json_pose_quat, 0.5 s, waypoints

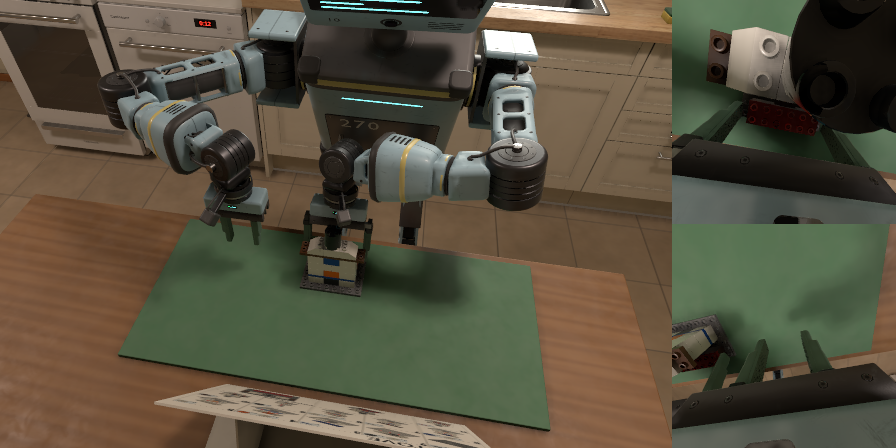R 445 -240 98, 0 0 -100, 1 -100 0, 47. L 409 -54 50, 25 0 -97, 1 -100 0, 110. Base. Camera 1080 52 843, -68 -11 -72, -17 99 1
{"right": {"position": [0.445, -0.240, 0.098], "rotation": [0.002, -1.000, -0.004, 0.000], "gripper": 0.047}, "left": {"position": [0.409, -0.054, 0.050], "rotation": [0.001, -0.992, -0.003, -0.126], "gripper": 0.110}, "base": [0.000, 0.000, 0.000]}

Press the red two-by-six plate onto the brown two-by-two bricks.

{"right": {"position": [0.443, -0.243, 0.102], "rotation": [0.001, -1.000, -0.004, 0.001]}, "left": {"position": [0.406, -0.017, 0.091], "rotation": [0.001, -0.995, -0.003, -0.101]}}
